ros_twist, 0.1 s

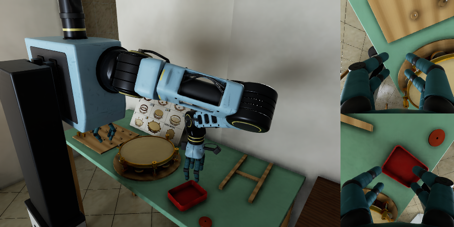R 323 -242 113, 0 0 -100, -92 -39 0, 56, tips 19 -36 131, 19 36 131, -19 35 131, -19 -36 131. L 254 265 105, 0 -1 -100, 94 -35 0, 30, tips 18 23 131, 19 -23 131, -19 -23 131, -19 23 131. Base. Camera -268 -658 651, 68 62 -38, 67 -74 0

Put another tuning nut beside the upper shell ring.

right_twist: {linear: {x: 0.000, y: 0.000, z: 0.000}, angular: {x: 0.00, y: 0.00, z: 0.00}}
right_gripper: {position: 0.055}
right_thumb: {thumb_x: 0.000, thumb_y: 0.000, thumb_z: 0.000}
right_index: {index_x: 0.000, index_y: 0.000, index_z: 0.000}
right_middle: {middle_x: 0.000, middle_y: 0.000, middle_z: 0.000}
right_ring: {ring_x: 0.000, ring_y: 0.000, ring_z: 0.000}
left_twist: {linear: {x: 0.010, y: 0.239, z: 0.001}, angular: {x: -0.03, y: 0.07, z: 0.07}}
left_gripper: {position: 0.031}
left_thumb: {thumb_x: 0.000, thumb_y: 0.000, thumb_z: 0.000}
left_index: {index_x: 0.000, index_y: 0.000, index_z: 0.000}
left_middle: {middle_x: 0.000, middle_y: 0.000, middle_z: 0.000}
left_ring: {ring_x: 0.000, ring_y: 0.000, ring_z: 0.000}
cmd_vel: {linear: {x: 0.000, y: 0.000}, angular: {z: 0.00}}
